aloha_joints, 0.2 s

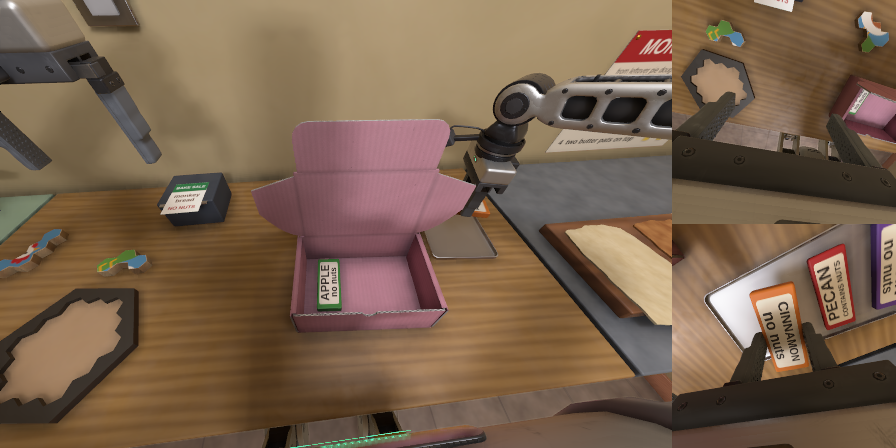R joints 111 60 -119 98 99 -78 -39, 450 -328 878, 0 -1 -100, 96 -28 0, 44. L joints 122 55 -91 109 116 -108 57, 370 237 1081, 0 0 -100, 0 -100 0, 110. Torso joints 342. Base. Head -6 48. Camera 119 -8 1213, 66 -7 -74, -11 -99 0
[2.132, 0.966, -1.590, 1.894, 2.030, -1.881, 0.998, 1.00, 1.936, 1.046, -2.081, 1.715, 1.720, -1.364, -0.682, 0.40, 0.342, 0.000, 0.000, 0.000, -0.106, 0.839]

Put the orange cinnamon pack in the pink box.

[2.134, 0.966, -1.589, 1.893, 2.030, -1.882, 0.998, 1.00, 2.057, 1.140, -2.073, 1.831, 1.743, -1.494, -0.516, 0.38, 0.341, 0.000, 0.000, 0.000, -0.107, 0.838]
